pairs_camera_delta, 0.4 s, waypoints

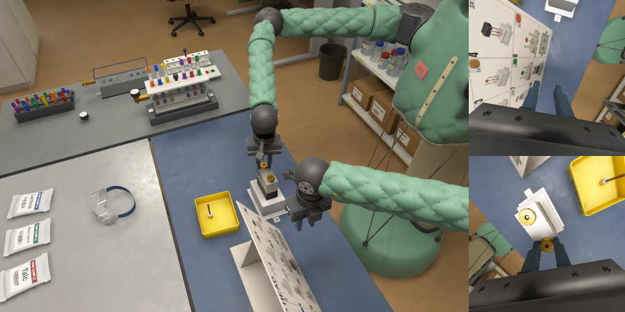R 102 30 1176, 6 68 73, -100 6 3, 25. L 195 188 940, 6 68 73, 94 -28 18, 29. Camera 1863, -6 -68 -73

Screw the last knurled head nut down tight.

R: position x=+0 y=+0 z=+1 rotation rx=+3.0 ry=+34.6 rz=+37.1 grip=-4 | L: position x=+0 y=+0 z=+0 rotation rx=+0.1 ry=+0.0 rz=+0.0
